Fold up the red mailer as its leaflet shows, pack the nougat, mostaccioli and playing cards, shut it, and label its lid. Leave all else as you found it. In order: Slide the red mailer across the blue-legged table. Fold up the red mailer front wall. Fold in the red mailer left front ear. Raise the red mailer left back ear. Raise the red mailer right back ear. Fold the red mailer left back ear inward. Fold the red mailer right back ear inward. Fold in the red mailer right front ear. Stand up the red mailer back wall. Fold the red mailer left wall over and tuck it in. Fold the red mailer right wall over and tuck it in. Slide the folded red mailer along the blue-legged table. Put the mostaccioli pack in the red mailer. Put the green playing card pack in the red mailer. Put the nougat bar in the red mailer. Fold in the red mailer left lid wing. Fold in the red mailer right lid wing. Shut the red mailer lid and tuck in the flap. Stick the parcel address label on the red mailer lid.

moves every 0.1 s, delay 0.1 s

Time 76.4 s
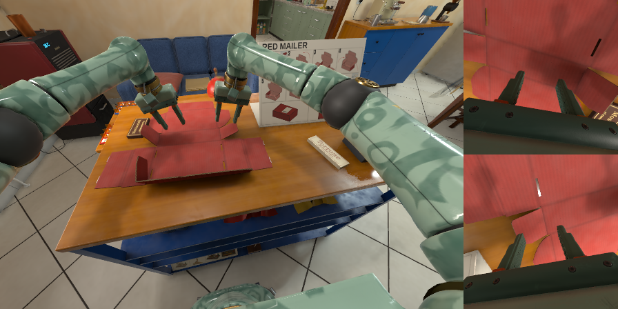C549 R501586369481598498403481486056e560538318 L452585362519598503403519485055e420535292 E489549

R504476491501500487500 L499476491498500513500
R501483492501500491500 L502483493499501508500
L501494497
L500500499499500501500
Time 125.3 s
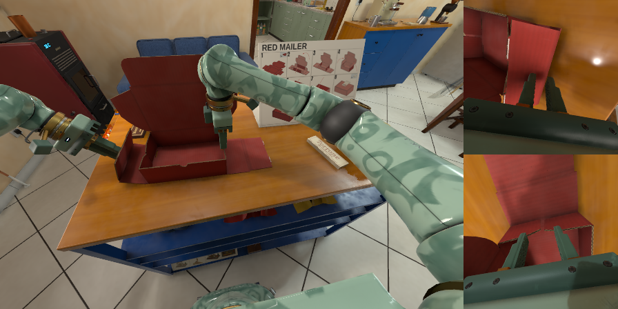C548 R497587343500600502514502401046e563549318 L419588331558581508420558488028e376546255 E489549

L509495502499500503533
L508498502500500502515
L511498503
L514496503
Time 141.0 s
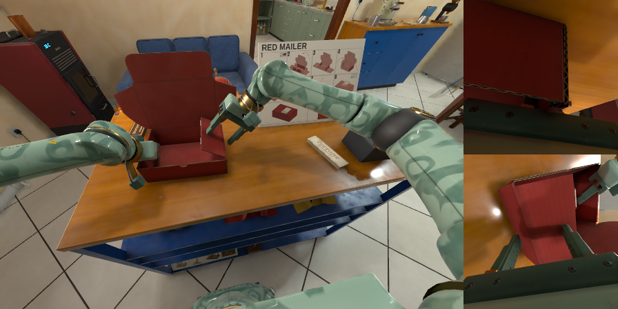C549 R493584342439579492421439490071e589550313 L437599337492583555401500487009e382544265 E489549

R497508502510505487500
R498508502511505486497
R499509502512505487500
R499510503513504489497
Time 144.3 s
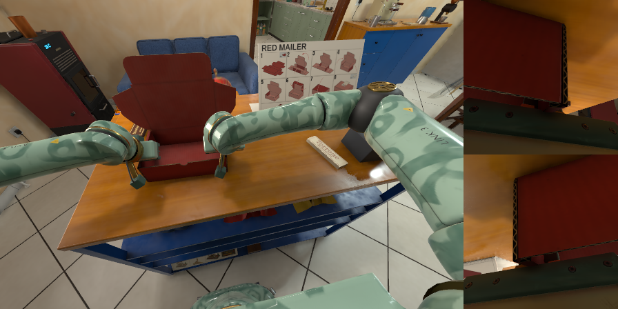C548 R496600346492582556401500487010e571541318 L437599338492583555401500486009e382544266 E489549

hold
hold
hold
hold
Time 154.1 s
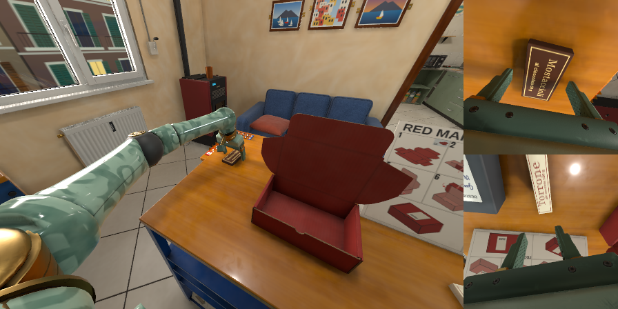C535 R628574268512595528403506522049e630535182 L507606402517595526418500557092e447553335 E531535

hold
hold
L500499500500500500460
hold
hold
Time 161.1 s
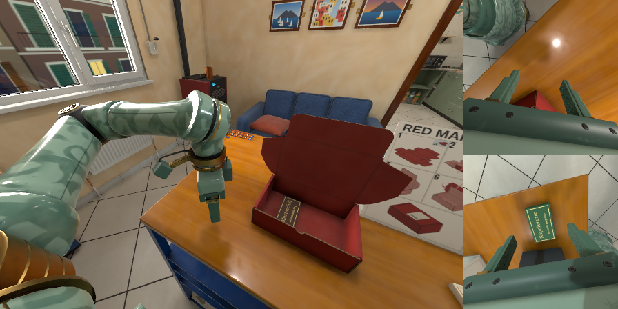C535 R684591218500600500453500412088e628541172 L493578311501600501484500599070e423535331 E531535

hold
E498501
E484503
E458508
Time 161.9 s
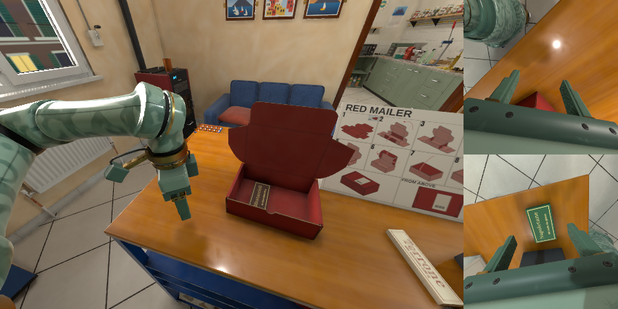C538 R680590268500600500479500402088e639540208 L470577306500600500459500591070e398533306 E516538

E355528
E366526
E389522
E420516
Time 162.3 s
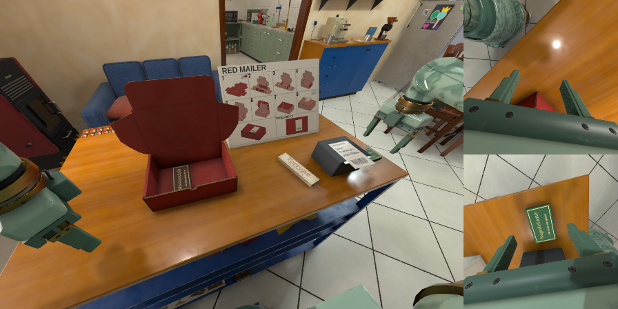C545 R625588365500600500540500408088e626538293 L432575274500600500413500550070e373531232 E480545

hold
hold
hold
hold
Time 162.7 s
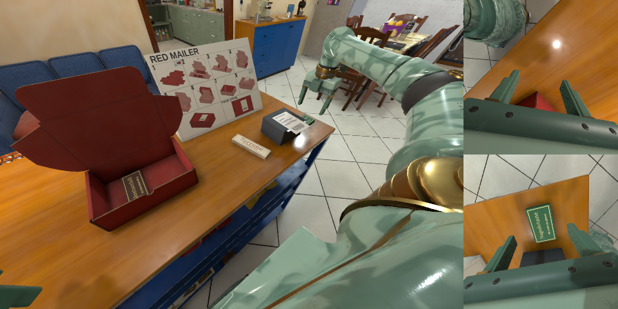C548 R585587393500600500563500422088e605537324 L423574254500600500403500525070e378530198 E464548

hold
hold
hold
R499512497
R497525494500499500500
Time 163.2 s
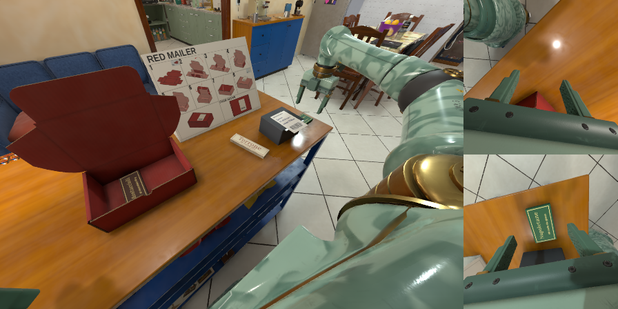C548 R583587394500600500563500423088e604537325 L423574253500600500403500524070e378530197 E464548

R498531495
R499529498 L500500500
R500522499
R500514499
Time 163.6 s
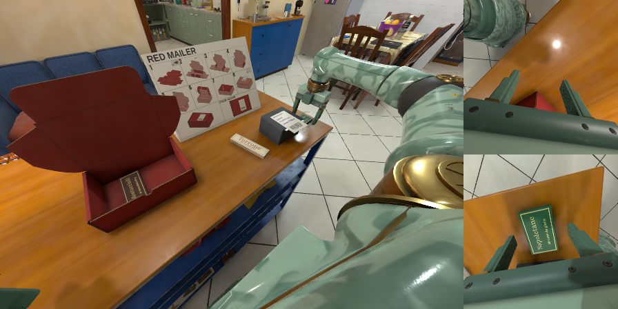C548 R583600392500600500564500423088e605539324 L423574253500600500403500524070e378530197 E464548

R500507499
hold
hold
R500499500500500500460
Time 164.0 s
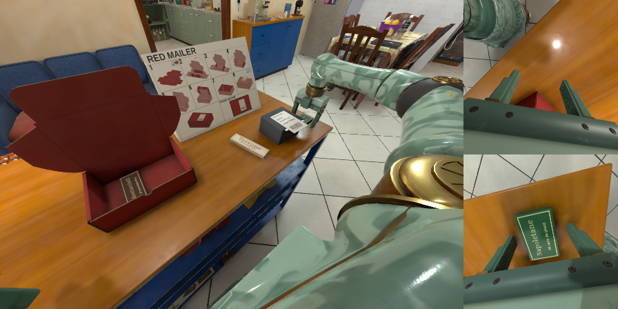C548 R583603392500600500564500423088e605540324 L423574253500600500403500524070e378530197 E464548

hold
hold
hold
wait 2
R499474500500502500500
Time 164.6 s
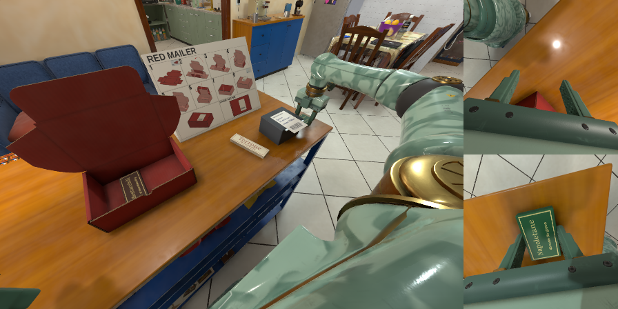C548 R583603392500600500564500423054e605540324 L423574253500600500403500524070e378530197 E464548

R497450500500506500500
R491448500500515500500e497487503
R482457500499524500500
R469467494499528500500
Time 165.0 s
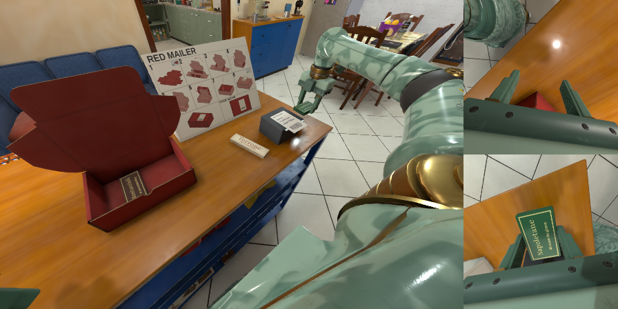C548 R579585393500600501550501414054e604536324 L423574253500600500403500524070e378530197 E464548

R458475486500529500500
R451483479500526500500
R449489475499522501500
R449493473499520501500
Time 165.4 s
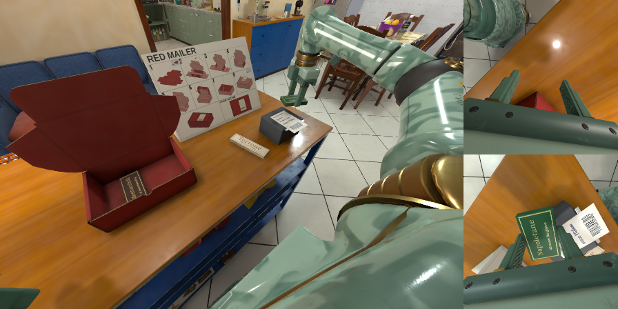C548 R561576386501600501511501401054e601533327 L423574253500600500403500524070e378530197 E464548

R448494472499519501500
R448495471499518501500
R447495471499518501500e479489512
R447496471499518501500e476486512
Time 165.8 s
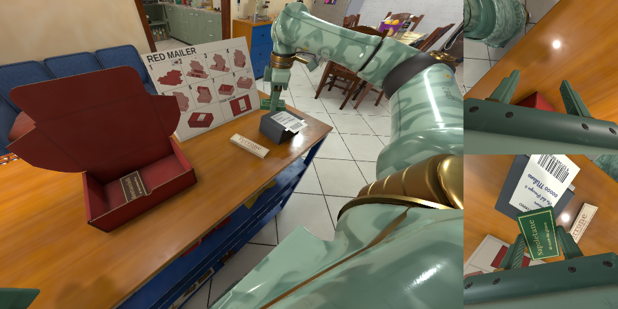C548 R538573374500600501482501402054e596531330 L423574253500600500403500524070e378530197 E464548

R448496471499517500500
R449496471500516500500
R450498471500515501500
R449500470499515501500
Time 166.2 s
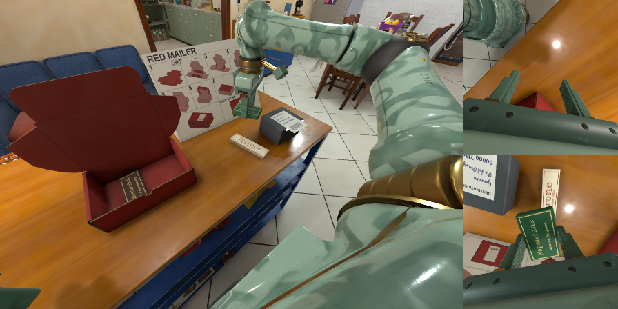C548 R515572362501600501457501409054e583525336 L423574253500600500403500524070e378530197 E464548

R450501470499513501500
R450502469500512501500
R450503469500511501500
R449504468500510501500
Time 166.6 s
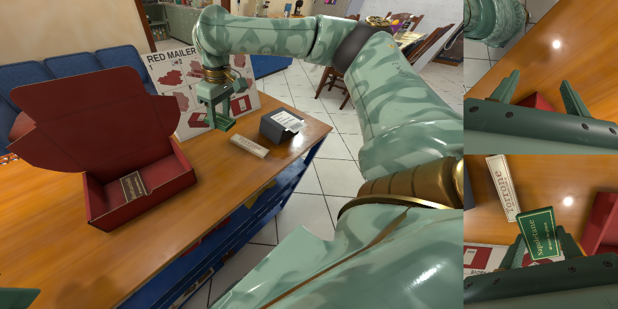C548 R493573349501600500440501420054e566521340 L423574253500600500403500524070e378530197 E464548

R449505468500510501500
R451506469500510501500
R451506469500509501500
R451505469500509501500
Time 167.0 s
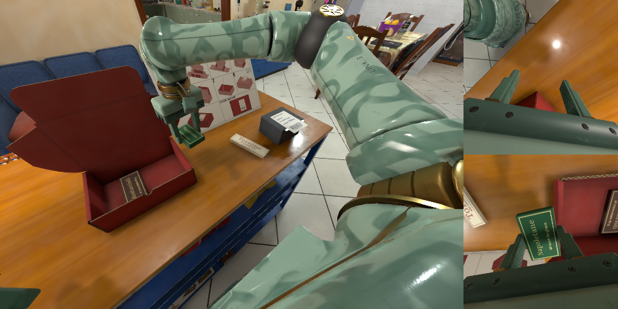C548 R471576336501600500428501430054e545517339 L423574253500600500403500524070e378530197 E464548

R451505469500509501500
R458504473500508501500
R468503479500506501500
R483502489
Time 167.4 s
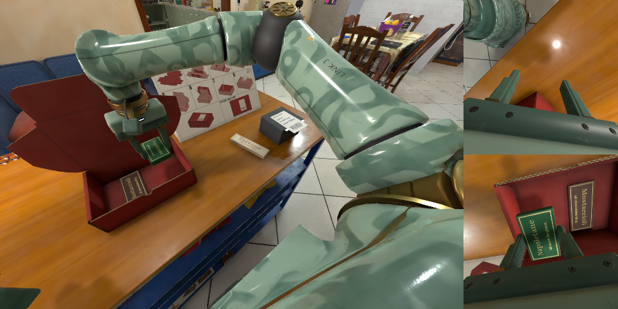C548 R451578324501600500420501440054e524516333 L423574253500600500403500524070e378530197 E464548

R495501496500501501500
hold
hold
hold
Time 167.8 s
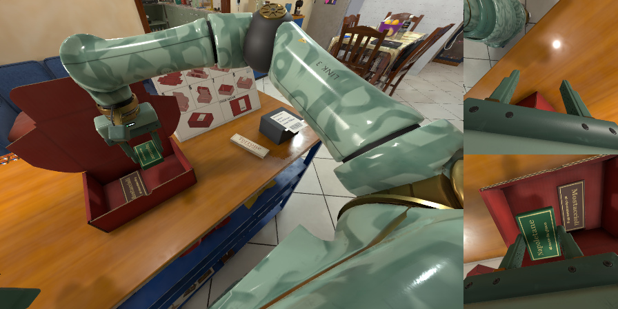C548 R448578322500600500419500442054e519516331 L423574253500600500403500524070e378530197 E464548

hold
E508499
E532498
E563497
E588496
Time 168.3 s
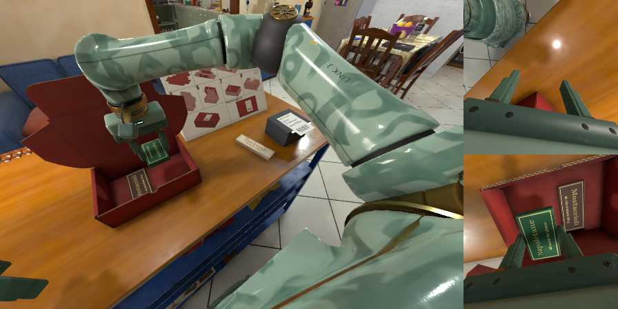C548 R455579326500600500415500448054e527516330 L425574259500600500405500531070e376530206 E468548

E593496
E575497
hold
hold
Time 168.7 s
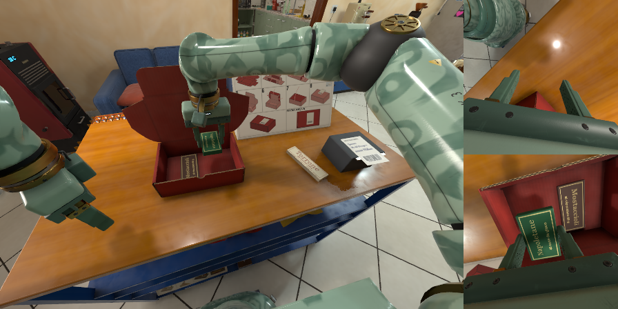C547 R492579337500600500402500481054e560516315 L440574285500600500422500563070e375530253 E489547

hold
hold
hold
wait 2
R500513498
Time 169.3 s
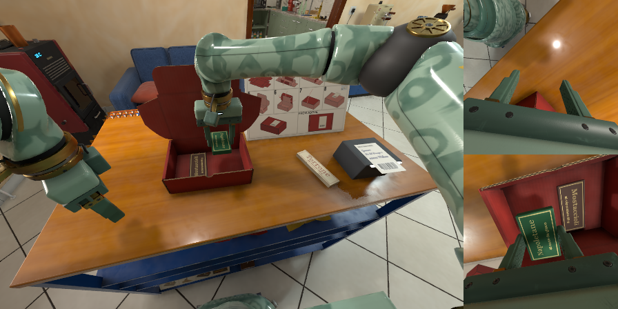C547 R496579337500600500401500485054e563516312 L442574287500600500425500566070e376530258 E491547

R500528497
R501533498
R500532499
R500533499
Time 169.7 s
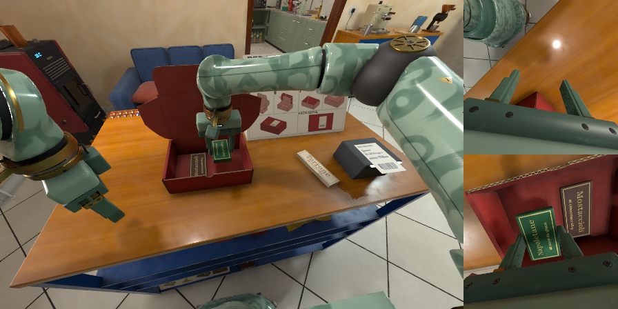C547 R496589337500600500401500485054e564522314 L442574287500600500425500566070e376530258 E491547

R500532499
R500521499
R500511499
R501505500
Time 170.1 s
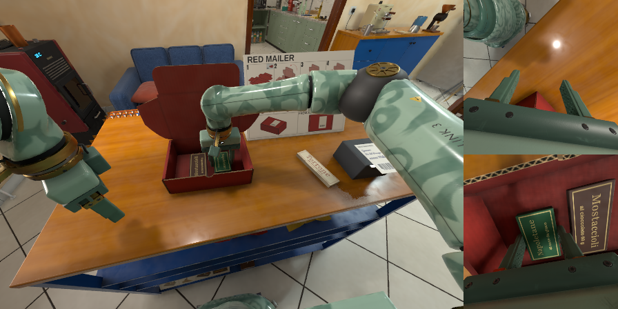C547 R496602336500600500401500485054e563530315 L442574287500600500425500566070e376530258 E491547

hold
R500501499
hold
hold
R500499500
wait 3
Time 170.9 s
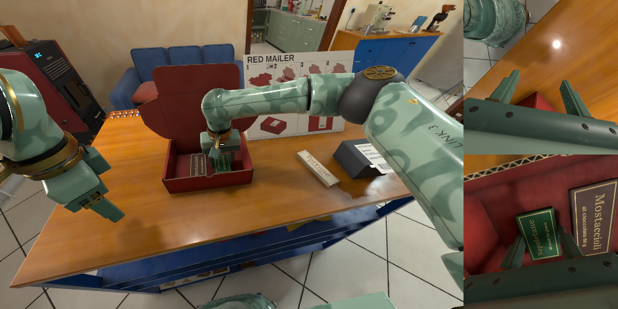C547 R496603337500600500401500485054e563531315 L442574287500600500425500566070e376530258 E491547

R500500499500500500510
hold
R500499499
R500483499
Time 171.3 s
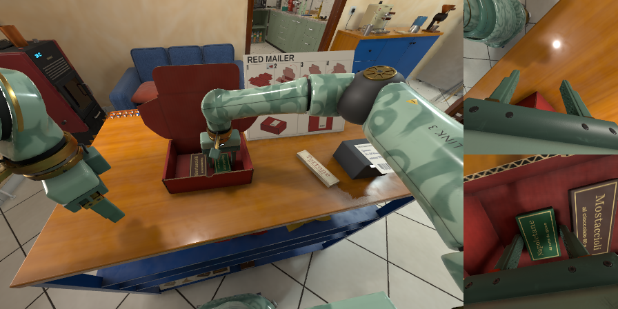C547 R496603336500600500401500485064e563531315 L442574287500600500425500566070e376530258 E491547

R501461499
R504451499
R509455499500499500500
R520469499499498500500
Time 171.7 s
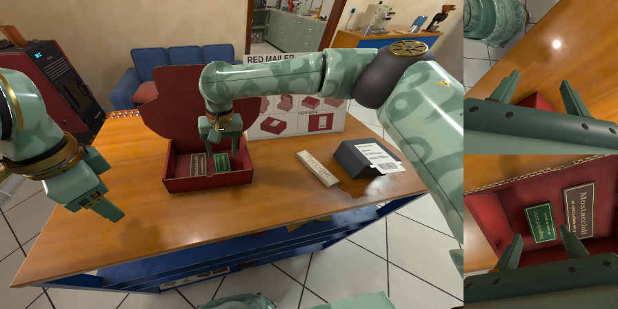C547 R497587336500600501401500485064e565522314 L442574287500600500425500566070e376530258 E491547

R533482499499497500503
R544493499500496500500
R551501498500495500500
R554505498500494499500
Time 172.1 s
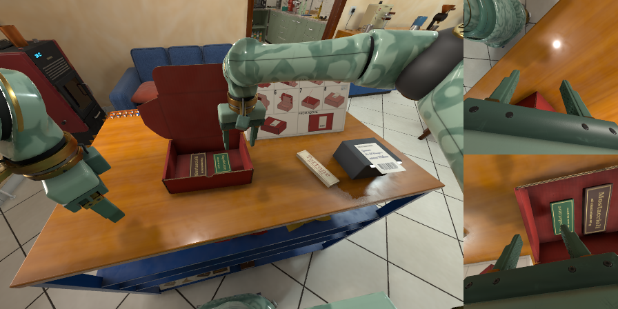C547 R513580336499600501402499480067e578517311 L442574287500600500425500566070e376530258 E491547

R555506498500494499503
R556506498499494499500
R556506498499495499500
R556507498500495499500
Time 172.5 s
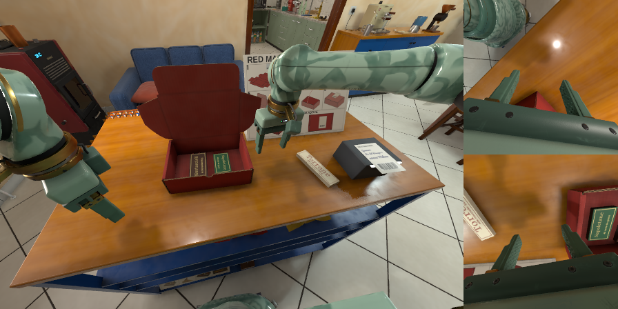C547 R537583335500600500404500471070e599521305 L442574287500600500425500566070e376530258 E491547

R555507498500494499504
R555506498500494499500
R556506497500495499500
R549505497499496499500
